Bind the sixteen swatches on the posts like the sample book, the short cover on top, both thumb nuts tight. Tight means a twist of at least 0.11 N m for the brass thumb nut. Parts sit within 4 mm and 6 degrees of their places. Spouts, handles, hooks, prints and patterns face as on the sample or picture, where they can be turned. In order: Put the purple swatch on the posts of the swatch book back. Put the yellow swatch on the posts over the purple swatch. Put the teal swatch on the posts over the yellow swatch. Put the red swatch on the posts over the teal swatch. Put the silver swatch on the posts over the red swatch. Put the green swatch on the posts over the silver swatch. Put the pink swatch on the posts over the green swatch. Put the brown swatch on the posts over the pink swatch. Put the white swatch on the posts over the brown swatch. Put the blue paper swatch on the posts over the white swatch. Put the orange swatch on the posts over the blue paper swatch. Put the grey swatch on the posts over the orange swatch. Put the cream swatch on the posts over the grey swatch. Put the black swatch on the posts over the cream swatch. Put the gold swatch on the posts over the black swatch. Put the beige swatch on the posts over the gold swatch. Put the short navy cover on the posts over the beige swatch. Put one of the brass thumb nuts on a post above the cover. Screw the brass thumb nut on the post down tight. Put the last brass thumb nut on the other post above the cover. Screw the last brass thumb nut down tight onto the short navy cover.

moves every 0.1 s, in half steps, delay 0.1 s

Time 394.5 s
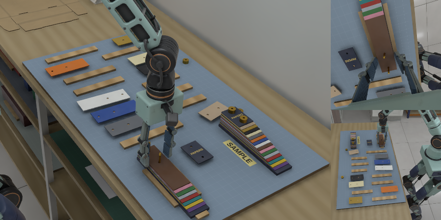C537 R511707486501600500418501443055e451573494

R499470502500502500500
R497452505500504500500
R491452520500512500500
R481468540502526501500
R471486559500540500500
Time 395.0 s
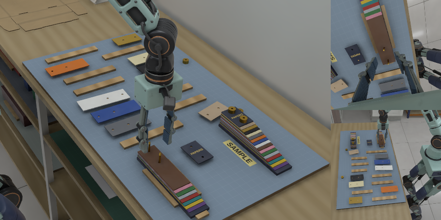C537 R509697489501600500414501450055e446568496

R464494576499552502500
R458498586499558502500
R457500588500560500500
R456500590500562500500
R454500589502562501500
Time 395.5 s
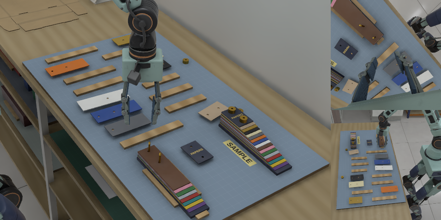C537 R498696511501600500400501499055e440562510

R456500590502562501500
R456500590499562502500
R456502590499562502500
R456506590500562500500
R456516586502560501500e475504559
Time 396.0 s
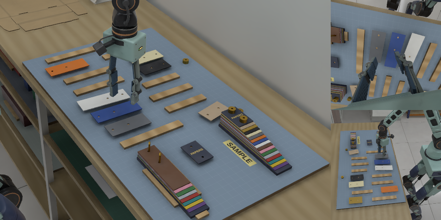C537 R486697537501600500417500555055e432559526

R459526585502556501500
R466532572500548500500
R475532550500536500500
R485524528502520501500
R493514512502508501500
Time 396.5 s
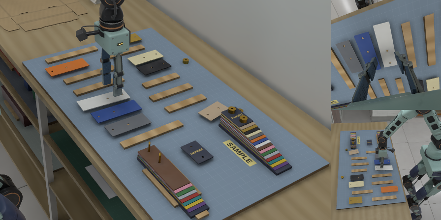C537 R477704555500600500448500586055e428562542

R498506504
hold
hold
R500502500
R500508500
R500516500
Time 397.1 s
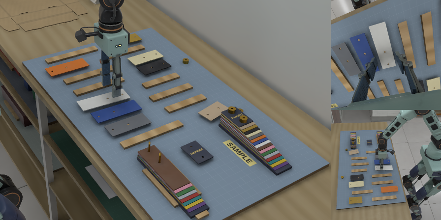C537 R476705556500600501450499587055e428563543

R500524500
R500528500
R500526500501500498500
R500518500
R500510500
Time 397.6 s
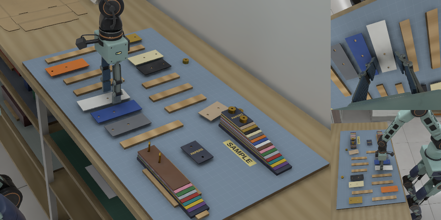C537 R476712556500600501450500587055e432566544

hold
hold
R500500500500500500491
hold
hold
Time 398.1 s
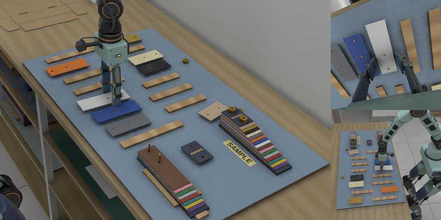C537 R476713556501600501450500587053e433567545

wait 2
R501500498500500500496
hold
R500500500
hold
R500498500
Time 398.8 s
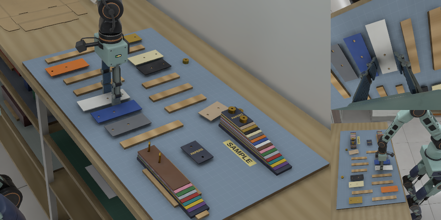C537 R477713556501600501450499587049e433567544

R500492500
R500482500
R502458496500498500500
R505438491500494500500
R511432474499484502500
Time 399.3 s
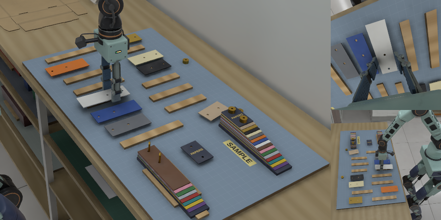C537 R477708556501600501449500586049e430564543

R522442455499470502500
R532466436500456500500
R539486419500448500500
R543496412500442500500
R545500413500442500500
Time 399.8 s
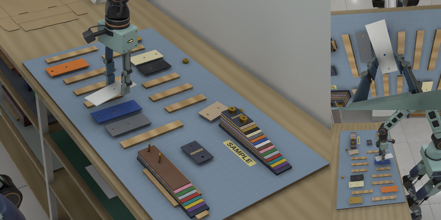C537 R483695542501600501424500565049e428558530

R545502413498440499500
R544502410498440499500
R543500412500440500500
R543500412500440500500e529514450
R546500411499440497500e527514451
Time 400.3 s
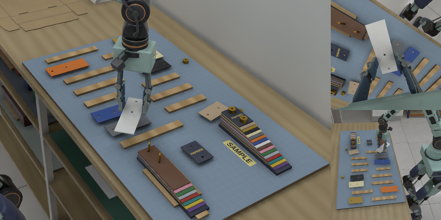C537 R496695517500600501401500514049e437560515

R543502412499440497500e527518446
R543500412500442500500e525520445
R540500417500444500500
R533504434501456498500
R524508451499466497500
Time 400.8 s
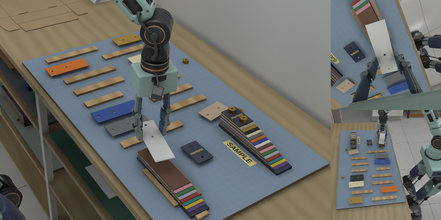C537 R507695493500600501409500460049e444566500

R514514474498480499500
R506516489498492499500
R501514498
R500506500
R500502500
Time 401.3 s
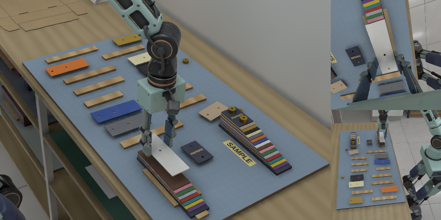C537 R511699485500600501417501445049e447569495

hold
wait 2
R500502500
R500506500
R500508500
R500510500
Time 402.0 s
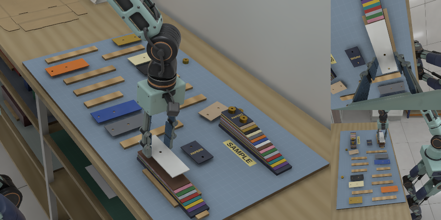C537 R511700485501600501417501445049e448570495

R500510500
R500510500
R500510500
R500510500
R500510500
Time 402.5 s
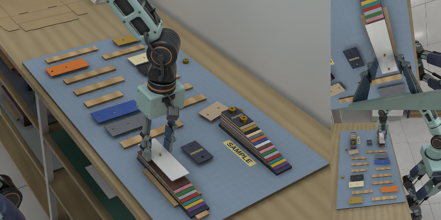C537 R511703485501600501417501445049e449571494

R499510502
R499510502
R500510500
R500512500
R500510500
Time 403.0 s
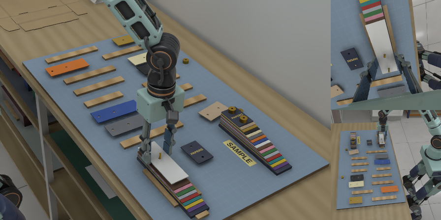C537 R511706486500600501417501445049e450572494

hold
hold
R500500500
hold
R500500500500500500510
R500500500500500500506
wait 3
